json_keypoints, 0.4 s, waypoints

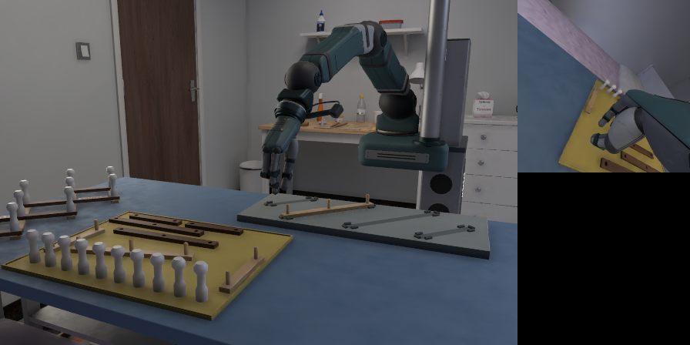R 166 738 907, 0 0 -100, 16 99 0, 8, tips 15 31 124, 15 63 126, 6 44 74. Base. Camera -171 1527 1127, 43 -88 -22, -90 -44 -1
{"arm": {"points": [166.1, 737.6, 1027.1, 163.6, 723.9, 907.1, 168.2, 751.4, 907.1], "thumb": [15.0, 30.5, 124.3], "index": [15.3, 63.0, 125.7], "middle": [6.5, 43.9, 74.3]}, "base": [0.0, 0.0, 0.000]}

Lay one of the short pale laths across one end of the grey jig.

{"arm": {"points": [165.6, 737.9, 1026.9, 163.3, 724.4, 906.9, 167.8, 751.4, 906.9], "thumb": [15.1, 30.8, 124.3], "index": [15.4, 63.8, 125.6], "middle": [6.5, 44.0, 74.3]}, "base": [125.2, 8.2, 0.136]}
